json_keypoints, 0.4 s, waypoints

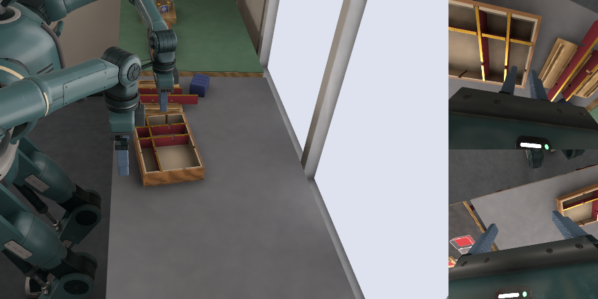R 312 -276 249, 0 0 -100, 0 100 0, 110. L 413 134 95, 0 -1 -100, -9 100 -1, 26. Base. Camera 351 -1081 918, 17 76 -63, 99 -14 10
{"right": {"points": [312.0, -275.8, 369.2, 312.0, -340.6, 249.1, 312.1, -210.6, 249.3]}, "left": {"points": [413.4, 135.0, 214.8, 411.3, 156.8, 94.6, 415.4, 111.3, 94.9]}, "base": [0.0, 0.0, 0.000]}

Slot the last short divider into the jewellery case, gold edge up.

{"right": {"points": [312.0, -275.5, 369.3, 312.0, -340.4, 249.2, 312.1, -210.4, 249.3]}, "left": {"points": [407.6, 304.2, 197.4, 407.4, 325.6, 77.2, 407.8, 279.9, 77.7]}, "base": [0.0, 0.1, 0.000]}
